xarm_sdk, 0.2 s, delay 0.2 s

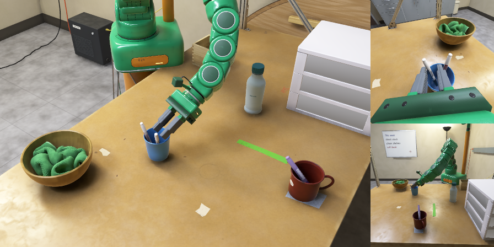R 726 31 868, 36 -76 -55, -86 -50 13, 26. Camera 1558 -22 1568, -77 11 -63, 16 99 -1
arm.set_servo_cartesian([726.0, 31.4, 868.4, 166.4, -55.7, -48.5])
arm.set_gripper_position(237)

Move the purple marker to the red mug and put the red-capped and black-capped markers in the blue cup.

arm.set_servo_cartesian([710.4, 62.7, 931.7, 166.4, -55.7, -48.5])
arm.set_gripper_position(599)
